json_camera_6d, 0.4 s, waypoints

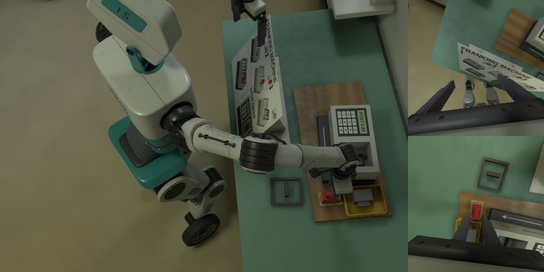R 423 175 1520, 11 45 89, -5 -89 46, 32. L 154 -364 1600, 11 45 89, 56 71 -42, 128. Base. Camera 2385, -11 -45 -89
{"right": {"position": [0.423, 0.175, 1.520], "rotation": [-0.992, 0.096, 0.079, -0.049, -0.889, 0.456], "gripper": 0.032}, "left": {"position": [0.154, -0.364, 1.600], "rotation": [0.820, -0.545, 0.173, 0.562, 0.710, -0.425], "gripper": 0.128}, "base": [0.000, 0.000, 0.000]}

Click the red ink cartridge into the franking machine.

{"right": {"position": [0.429, 0.196, 1.559], "rotation": [-0.993, 0.100, 0.069, -0.058, -0.889, 0.454], "gripper": 0.032}, "left": {"position": [0.154, -0.364, 1.600], "rotation": [0.820, -0.546, 0.173, 0.562, 0.709, -0.425], "gripper": 0.128}, "base": [0.000, 0.000, 0.000]}
